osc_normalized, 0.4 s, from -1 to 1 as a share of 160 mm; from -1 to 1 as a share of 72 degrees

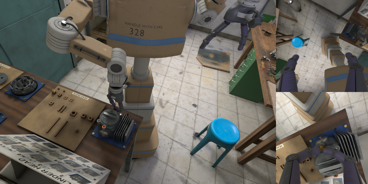R 334 -164 100, -5 -1 -100, 80 60 -4, 4, tips 0 -11 131, 0 9 131. L 345 221 485, 0 0 -100, 0 -100 0, 126, tips 0 75 146, 0 -74 147. Base. Camera 841 -165 790, -66 14 -74, 9 99 10

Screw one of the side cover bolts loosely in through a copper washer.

[-0.004, 0.007, -0.007, 0.001, 0.000, -0.411, 1.00, 0.000, 0.000, 0.000, 0.000, 0.000, 0.000, 0.001, -0.003, 0.001, 0.000, 0.000, 0.000, -1.00, 0.000, 0.000, 0.000, 0.000, 0.000, 0.000, 0.000, 0.000, 0.000]
